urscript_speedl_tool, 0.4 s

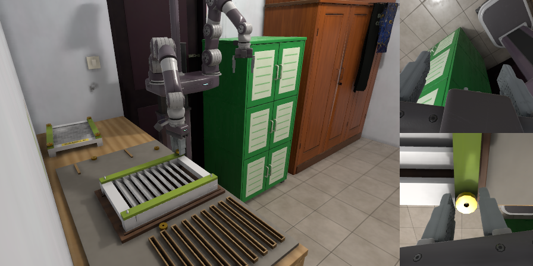R -104 492 961, 0 100 0, -73 0 68, 34. L 244 238 1459, 0 100 0, -99 0 17, 94. Base. Camera 592, -1 39 92, 100 2 0

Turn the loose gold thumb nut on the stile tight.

speedl(in_tool([-0.001, 0.000, -0.002, 0.00, -0.01, -1.71]), a=5) # right
rq_move(255) # right
speedl(in_tool([0.000, 0.000, 0.000, 0.00, 0.00, 0.00]), a=5) # left
rq_move(0) # left
set_base([0.000, 0.000, 0.000])
